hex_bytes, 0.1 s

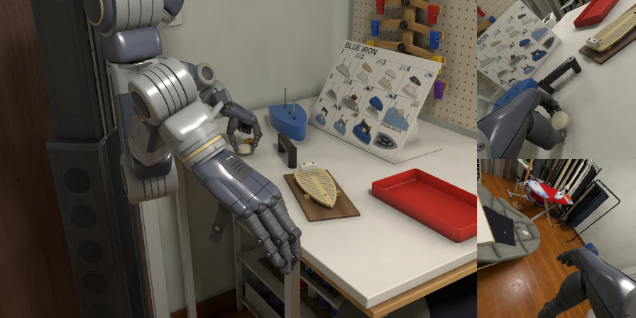R 4 401 617, 0 100 0, 88 0 -48, 96, tips 15 -12 123, 21 106 124, 4 106 125, -13 107 122, -28 104 102. L -8 593 1424, 0 100 0, -99 0 -16, 27, tips 15 -24 124, 24 -68 125, 6 -66 124, -10 -43 56, -22 -42 51. Base. Camera 1441, -2 41 91, 100 4 0

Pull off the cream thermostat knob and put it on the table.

8008008008008008000008008008008008008008008008008008008008008008007FD80583C800800800DEE8008318187FE7E880C8037F4802800800800800800800800800800
